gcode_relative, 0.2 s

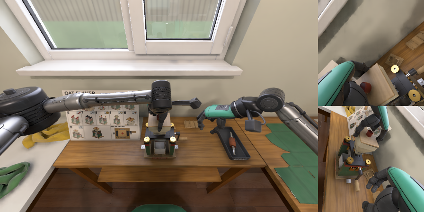R 384 -204 218, -1 0 -100, 61 79 -1, 27, tips 15 26 124, 24 68 125, 6 68 125, -10 40 66, -21 39 60. L 417 -2 226, -7 10 -99, -100 0 7, 71, tips 15 -5 124, 24 -91 125, 7 -91 125, -10 -43 56, -22 -41 51. Head 0 38. Camera 110 0 586, 75 0 -66, 0 -100 0

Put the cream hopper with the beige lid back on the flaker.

T2 G91 G1 X-0.7 Y-1.4 Z-5.3 A0.5 B-2.0 C-0.5 S55.8
